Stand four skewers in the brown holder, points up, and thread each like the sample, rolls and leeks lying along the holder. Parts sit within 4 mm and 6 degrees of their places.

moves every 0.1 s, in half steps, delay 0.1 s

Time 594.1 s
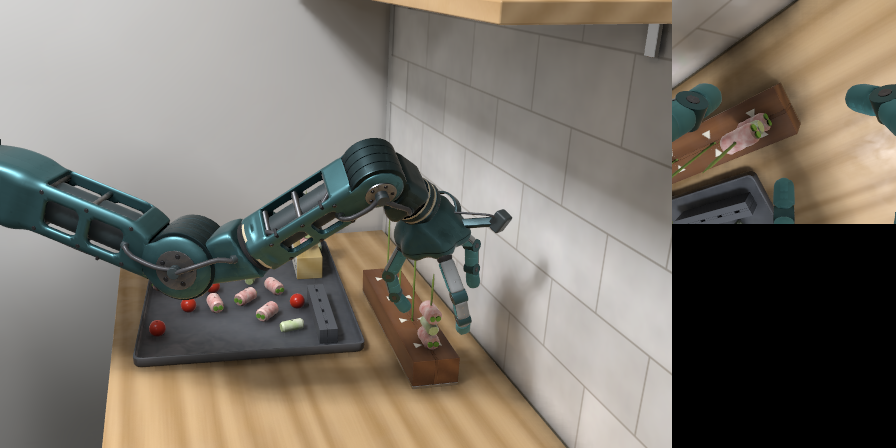C520 R537603467526596512429527435100t500441652i550529652m449529652e452584458

R500478500e500478500
R500464500e500464500
R499452502e502454501
R499446502e502450501
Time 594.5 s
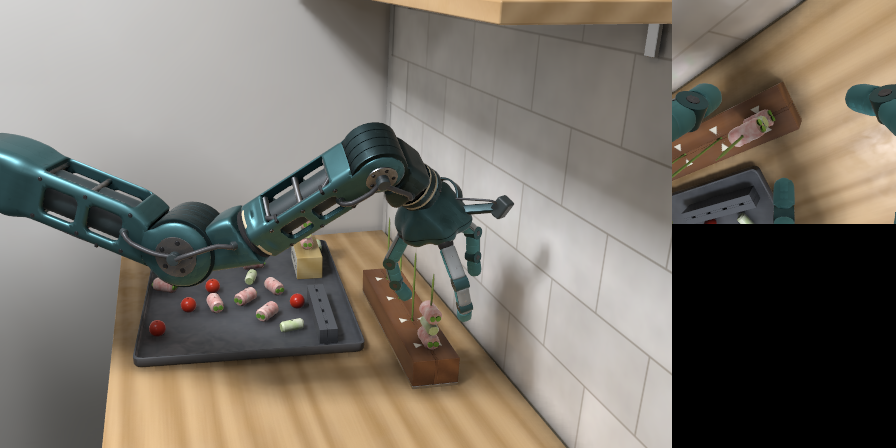C520 R537597467526596512429527435100t500441652i550529652m449529652e452579457

R500448500e502450501
R500454500e500454500
R500454500e500454500
R500454500e500454500
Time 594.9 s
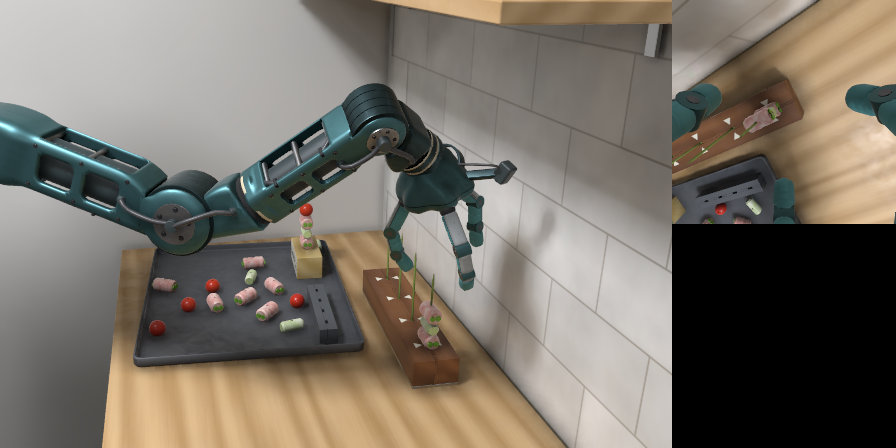C520 R537586467526596512429527435100t500441652i550529652m449529652e452569458

R500454500e500454500
R500460500e500458500
R500472500e497466501
R500486500
